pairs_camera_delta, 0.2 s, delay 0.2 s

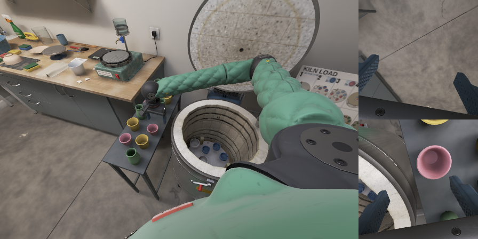R -129 0 798, 0 64 77, -95 -23 19, 88. L -864 105 186, 0 64 77, -87 38 -32, 110. Base. Head -30 50. Camera 1267, 1 -64 -77

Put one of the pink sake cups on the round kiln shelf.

R: position x=-36 y=+3 z=-1 rotation rx=+0.0 ry=-1.3 rz=-0.9 | L: position x=+0 y=+0 z=+0 rotation rx=+0.1 ry=-0.1 rz=+0.1 | base forward=+0 left=+0 turn_left=+0.0
